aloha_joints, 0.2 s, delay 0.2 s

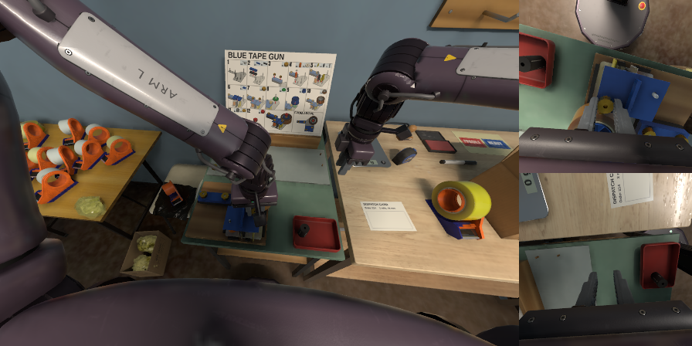R joints 128 39 -125 104 -74 25 60, 483 -207 1033, 0 -1 -100, -100 0 0, 25. L joints 137 7 -132 126 -37 21 -150, 347 41 962, 0 0 -100, -17 99 0, 24. Torso joints 735. Base. Head 6 53. Camera 129 6 1438, 60 6 -80, 10 -100 0
[2.394, 0.130, -2.310, 2.197, -0.652, 0.368, -2.619, 0.22, 2.230, 0.677, -2.187, 1.821, -1.286, 0.436, 1.049, 0.22, 0.735, 0.000, 0.000, 0.000, 0.099, 0.918]

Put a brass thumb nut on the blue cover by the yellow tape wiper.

[2.411, 0.111, -2.329, 2.197, -0.620, 0.373, -2.793, 0.35, 2.231, 0.677, -2.186, 1.820, -1.287, 0.437, 1.048, 0.22, 0.734, 0.000, 0.000, 0.001, 0.101, 0.918]
